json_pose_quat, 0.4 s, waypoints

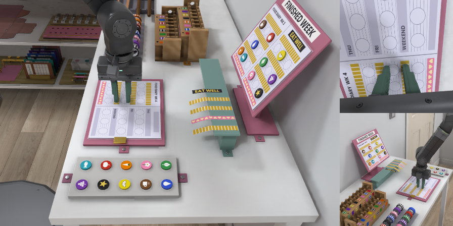R 499 55 24, -1 0 -100, -99 14 1, 22. Camera 482 -629 564, 17 73 -66, 98 -18 5
{"arm": {"position": [0.499, 0.055, 0.024], "rotation": [0.001, 0.654, -0.756, -0.004], "gripper": 0.022}}

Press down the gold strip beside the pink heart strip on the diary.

{"arm": {"position": [0.500, 0.055, 0.038], "rotation": [-0.001, 0.666, -0.746, -0.002]}}
